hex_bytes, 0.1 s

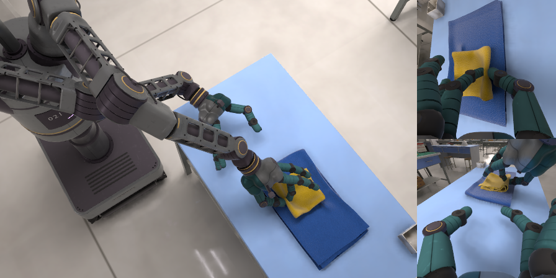R 89 1530 623, 76 31 -57, -60 0 -80, 81, tips 0 -56 232, 37 164 206, 0 53 235, -37 164 206. L 223 1549 371, 57 76 -32, -78 37 -50, 3, tips 0 17 231, 37 -123 233, 0 -15 235, -37 -124 232. Camera 2396, -4 93 37, 100 5 0

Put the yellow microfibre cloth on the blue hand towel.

80080080080080080098F8008008008008008008008008008008008008078257F9800800800FFF800800800800800800800800800800800800
